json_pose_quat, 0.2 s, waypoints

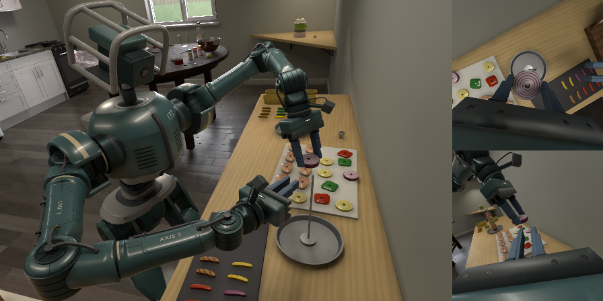R 525 48 283, 16 99 -3, 99 -16 0, 14. L 518 178 281, 32 -11 -94, -35 -94 -1, 55. Base. Camera 764 -464 704, -56 67 -50, 80 60 -9
{"right": {"position": [0.525, 0.048, 0.283], "rotation": [0.452, -0.548, -0.464, -0.529], "gripper": 0.014}, "left": {"position": [0.518, 0.178, 0.281], "rotation": [0.027, 0.970, -0.174, 0.170], "gripper": 0.055}, "base": [0.000, 0.000, 0.000]}

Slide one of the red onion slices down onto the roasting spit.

{"right": {"position": [0.525, 0.047, 0.283]}, "left": {"position": [0.539, 0.155, 0.277], "rotation": [0.027, 0.969, -0.174, 0.172], "gripper": 0.053}}
